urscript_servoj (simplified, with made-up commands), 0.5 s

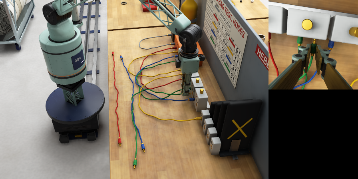R joints 7 55 66 0 60 -43, 1006 -126 861, 0 0 -100, 58 -81 0, 13. Torso joints 34. Base. Camera 1419 -1261 1895, -41 64 -65, 86 51 -4
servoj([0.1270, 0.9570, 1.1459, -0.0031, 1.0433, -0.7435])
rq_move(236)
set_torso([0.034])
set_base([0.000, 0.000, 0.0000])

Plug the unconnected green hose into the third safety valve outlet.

servoj([0.1098, 0.9904, 1.0711, -0.0055, 1.0847, -0.7260])
rq_move(255)
set_base([0.000, 0.000, -0.0009])
